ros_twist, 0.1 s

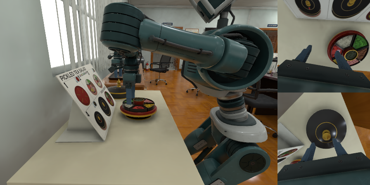R 597 -343 159, 0 2 -100, -16 -99 -2, 57. L 384 75 137, 0 0 -100, 8 -100 0, 77. Base. Camera 218 682 359, 20 -94 -29, -98 -21 1

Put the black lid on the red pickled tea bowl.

right_twist: {linear: {x: 0.000, y: 0.000, z: 0.000}, angular: {x: 0.00, y: 0.00, z: 0.00}}
right_gripper: {position: 0.057}
left_twist: {linear: {x: 0.015, y: 0.258, z: 0.002}, angular: {x: -0.01, y: 0.04, z: 0.47}}
left_gripper: {position: 0.077}
cmd_vel: {linear: {x: 0.000, y: 0.000}, angular: {z: 0.00}}
